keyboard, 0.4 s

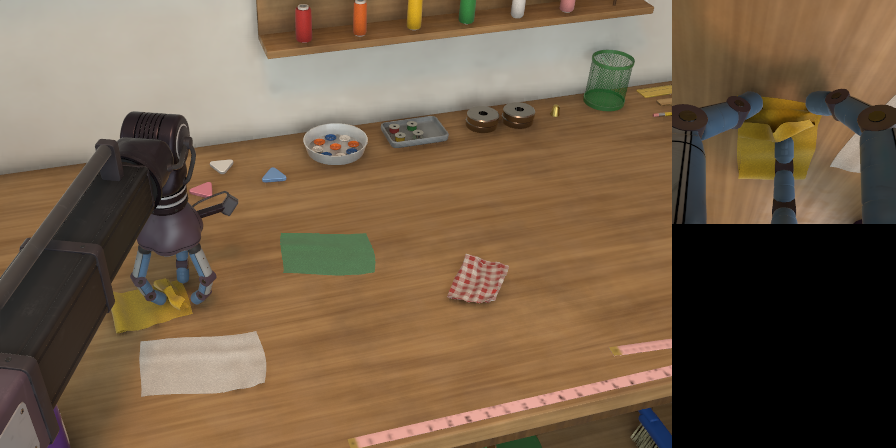R -226 759 848, 0 100 -1, 1 -1 -100, 42, tips 0 -29 147, 25 14 146, -25 15 147. Camera 1580, 0 60 80, 100 0 0

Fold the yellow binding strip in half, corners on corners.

> r26 x1
